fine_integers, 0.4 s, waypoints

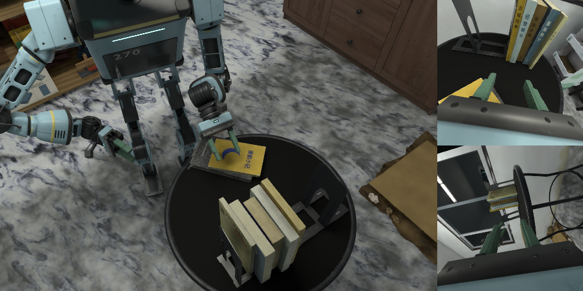R 364 -146 65, 84 54 0, 0 -1 -100, 43. L 543 156 149, 85 10 -52, 11 -99 0, 60. Base. Camera 1188 -82 1100, -57 19 -80, 35 94 -3
36417,-14599,6463,-14329,7753,-7847,4278,54305,15620,14857,-26889,-1529,-15108,5975,0,0,0

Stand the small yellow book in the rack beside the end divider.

36484,-14556,6535,-14341,7724,-7827,4278,48359,20727,14953,-28258,-1186,-12970,5975,-23,-48,-3
